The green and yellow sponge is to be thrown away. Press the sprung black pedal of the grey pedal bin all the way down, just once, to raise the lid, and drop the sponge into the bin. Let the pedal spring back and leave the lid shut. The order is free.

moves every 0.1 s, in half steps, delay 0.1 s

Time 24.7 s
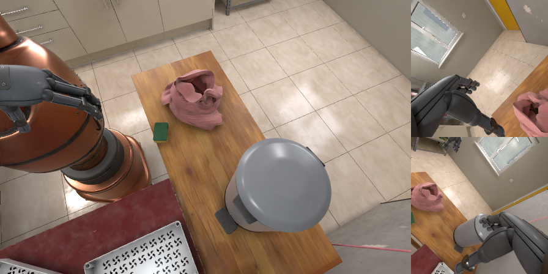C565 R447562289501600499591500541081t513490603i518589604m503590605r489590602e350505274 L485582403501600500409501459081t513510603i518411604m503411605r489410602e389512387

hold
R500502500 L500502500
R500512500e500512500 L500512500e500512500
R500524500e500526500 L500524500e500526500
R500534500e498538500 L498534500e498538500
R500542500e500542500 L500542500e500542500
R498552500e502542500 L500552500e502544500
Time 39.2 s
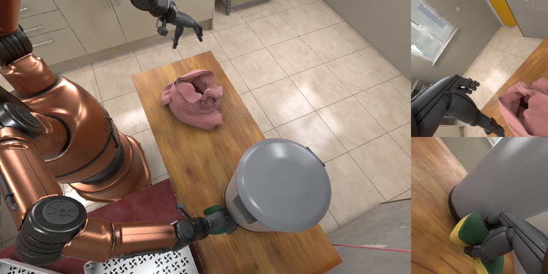C565 R512700261510599503594489532028t513517605i518558606m504556605r489555603e427607251 L485627403501600500409500459081t513510603i518411604m503411605r489410602e389557387

hold
hold
R504502502
R517514508
R530528515
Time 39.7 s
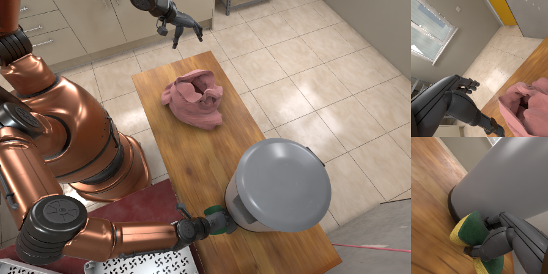C565 R513700261510599503594489532028t513517605i518558606m504556605r489555603e427607251 L485627403501600500409501459081t513510603i518411604m503411605r489410602e389557387

R525538511
R515542506
R504538502
R502534504500498500500m500499500
R500540502
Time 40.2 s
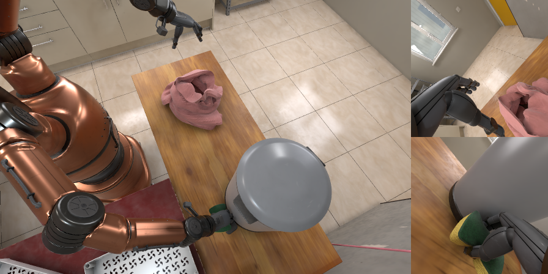C565 R518708263511599504594488532027t513517605i518557605m504554605r489554603e432617255 L485627403501600500409501459081t513510603i518411604m503411605r489410602e389557387

R496552502
R494562501
R492562501
R490554501
hold
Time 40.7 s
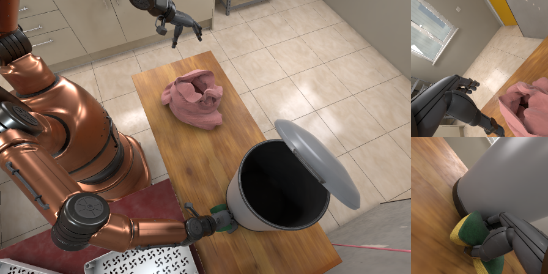C565 R519714263512599504594487532027t513517605i518558605m503555605r489554603e432623255 L485627403501600500409501459081t513510603i518411604m503411605r489410602e389557387

hold
hold
hold
hold
hold
R487432489498500504500
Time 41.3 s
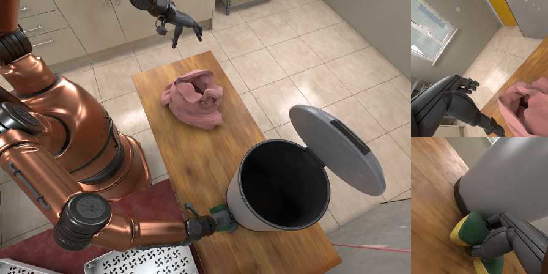C565 R519715263512599504594487532028t513517605i517559605m503555605r489554603e432625255 L485627403501600500409501459081t513510603i518411604m503411605r489410602e389557387

R480338480
R481266474500502498500e448308487
R470234479503500492500e419312496
R470208483506500483500
R521204510510500477500
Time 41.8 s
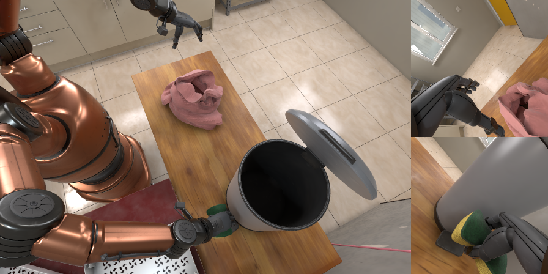C565 R514672259514599505594485532028t513517605i518558606m503556606r489554603e421589252 L485627403501600500409500459081t513510603i518411604m503411605r489410602e389557387

R585224545511500471500
R638326584511498469500
R656446606509498471500
R615508580506500479500
R548512535
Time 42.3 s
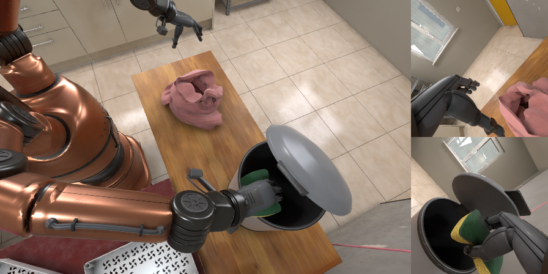C565 R537618274538592513587460530028t513517605i518558606m503556606r489554603e424575265 L485627403501600500409501459081t513510603i518411604m503411605r489410602e389557387

hold
hold
R500502500 L500500502
hold
hold
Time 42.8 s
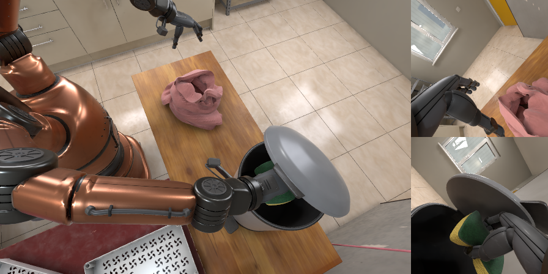C565 R544619278542590514585456529028t513517605i518558606m503556606r489554603e429579267 L485627403501600500409501459081t513510603i518411604m503411605r489410602e389557387

R500502500
hold
hold
hold
hold
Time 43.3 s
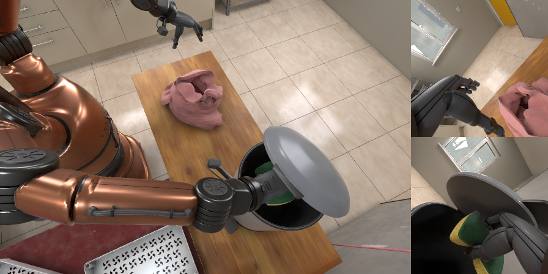C565 R544620278542590514585456529028t513517605i518558606m503556606r489554603e429580267 L485627403501600500409500459081t513510603i518411604m503411605r489410602e389557387

Rt499504500i500500501m500502500r500502500
Rt499492501i500511502m500514501r500514501
Rt499482499i500521500m500522500r501524500
Rt500483498i500520498m500519499r501520499
Rt500486498i500516497m500518498r501518497
Rt500492498i500508498m500514497r500509498
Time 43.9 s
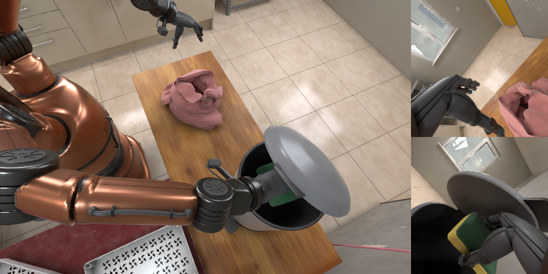C565 R544620278542590514585456529063t513501605i518577606m503575606r489576604e429580267 L485627403501600500409500459081t513510603i518411604m503411605r489410602e389557387

R498498500502500500500t500498500i500502500m500511498r500504499
Rm500507498
R500498500i500498501m500503499r500499500
hold
Rt500501500i500499500m500499500
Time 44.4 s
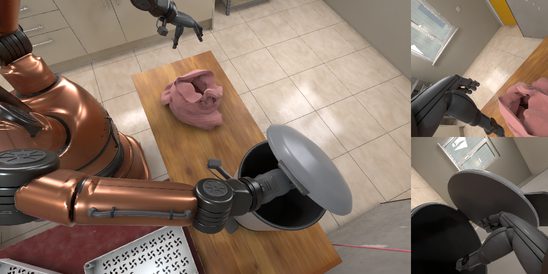C565 R544620278542590515585456529079t513495604i518584605m503589604r490584602e429580267 L485627403501600500409500459081t513510603i518411604m503411605r489410602e389557387

Rm500498500
Rm500497501
Rm500497501
R498498500m500497501
R496496500
Rm501498500
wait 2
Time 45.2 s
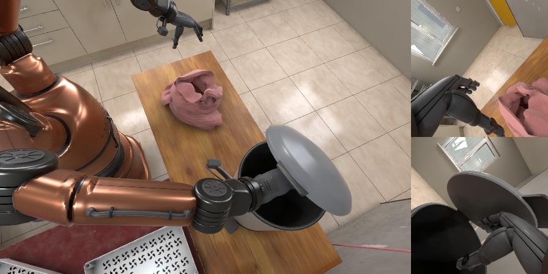C565 R544620278542590515585456529075t513496604i518583605m503583605r490584602e428579267 L485627403501600500409500459081t513510603i518411604m503411605r489410602e389557387

R471498491t500494499i500506499m500508500r500506500
R437496478m500509500
R412492467t500495499m500509500r500505500
R400492464m500506500r500502500
R396494465
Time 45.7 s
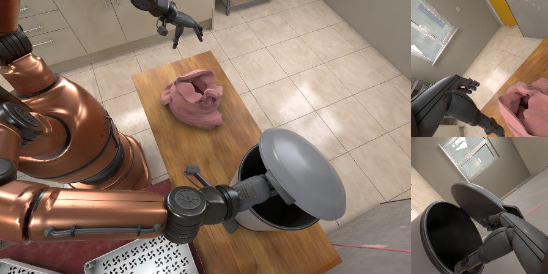C565 R530619273542590514585456529081t513490603i518589604m504591605r490590602e418573261 L485627403501600500409500459081t513510603i518411604m503411605r489410602e389557387

R396496465
R396494465m499499500
R398494465502500502500m499497500
R414494469
R437496476m500497500
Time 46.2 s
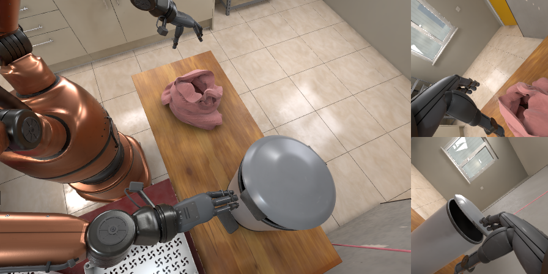C565 R505617265542590514585456529081t513490603i518589604m503592605r490590602e393565253 L485627403500600500409500459081t513510603i518411604m503411605r489410602e389557387

R464498486
hold
hold
hold
hold
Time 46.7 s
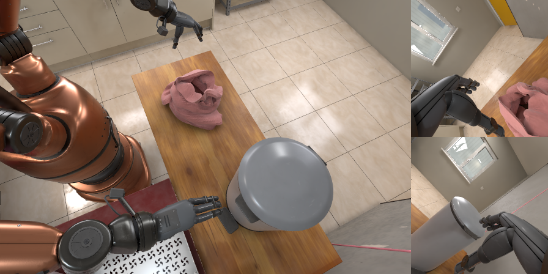C565 R496617262541590514585456529081t513490603i518589604m503590605r490590602e384563252 L485627403501600500409500459081t513510603i518411604m503411605r489410602e389557387

hold
hold
hold
hold
hold
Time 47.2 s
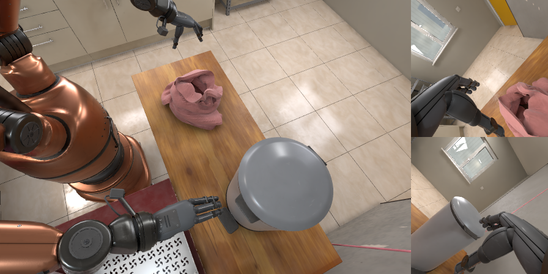C565 R496617261541590514585456529081t513490603i518589604m503590605r490590602e385563252 L485627403501600500409500459081t513510603i518411604m503411605r489410602e389557387

hold
hold
hold
hold
hold
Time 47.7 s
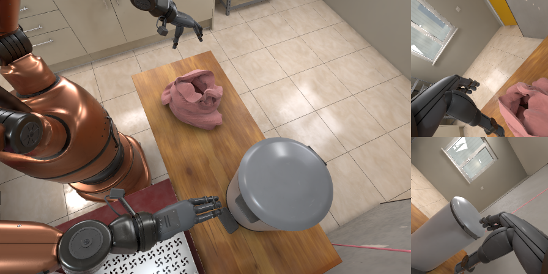C565 R496617261541590514585456529081t513490603i518589604m503590605r490590602e385563252 L485627403501600500409500459081t513510603i518411604m503411605r489410602e389557387

done
